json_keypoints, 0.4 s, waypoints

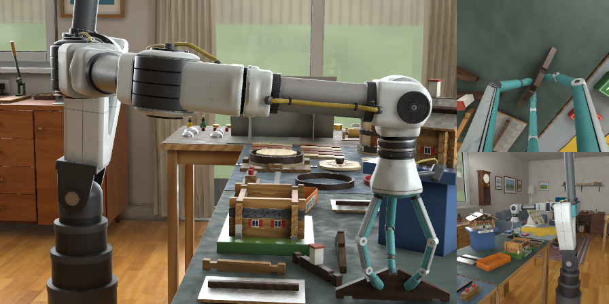R 636 -477 34, 1 0 -100, -4 -100 0, 26, tips 0 -7 199, 22 13 199, -22 14 199. Base. Camera 432 -1606 425, -5 99 -16, 100 6 1
{"arm": {"points": [634.5, -476.9, 154.0, 637.3, -453.5, 34.0, 635.4, -499.8, 33.9], "thumb": [0.0, -7.1, 198.7], "index": [22.2, 13.3, 198.9], "middle": [-21.8, 13.6, 198.5]}, "base": [0.0, 0.0, 0.000]}

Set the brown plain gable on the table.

{"arm": {"points": [634.4, -476.3, 151.9, 637.5, -444.3, 32.0, 634.9, -507.9, 31.9], "thumb": [0.0, -19.1, 198.7], "index": [39.2, 23.3, 198.9], "middle": [-38.8, 23.6, 198.6]}, "base": [0.0, 0.1, 0.000]}
